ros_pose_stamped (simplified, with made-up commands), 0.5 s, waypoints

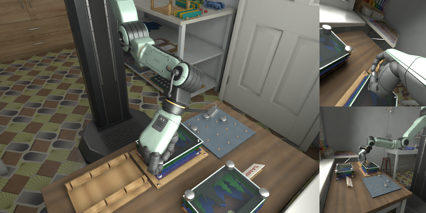R 740 -163 789, 0 0 -100, 23 -97 0, 4, tips 19 40 128, 30 72 131, 8 54 84, -13 50 75. Base. Camera 1057 -389 1304, -65 45 -61, 57 82 1
pose: {position: {x: 0.7401, y: -0.1630, z: 0.7894}, orientation: {x: -0.993, y: -0.118, z: -0.002, w: 0.000}}
gripper: {position: 0.0039}
thumb: {thumb_x: 0.0191, thumb_y: 0.0396, thumb_z: 0.1282}
index: {index_x: 0.0296, index_y: 0.0717, index_z: 0.1312}
middle: {middle_x: 0.0080, middle_y: 0.0536, middle_z: 0.0842}
ring: {ring_x: -0.0134, ring_y: 0.0502, ring_z: 0.0750}
base: {forward: 0.0000, left: 0.0000, turn_left: 0.000}

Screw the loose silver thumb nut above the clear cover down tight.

pose: {position: {x: 0.7362, y: -0.1648, z: 0.7880}, orientation: {x: -0.993, y: -0.115, z: 0.000, w: 0.001}}
gripper: {position: 0.0021}
thumb: {thumb_x: 0.0225, thumb_y: 0.0392, thumb_z: 0.1272}
index: {index_x: 0.0240, index_y: 0.0736, index_z: 0.1296}
middle: {middle_x: 0.0080, middle_y: 0.0536, middle_z: 0.0834}
ring: {ring_x: -0.0134, ring_y: 0.0502, ring_z: 0.0743}
base: {forward: 0.0000, left: 0.0000, turn_left: -0.001}
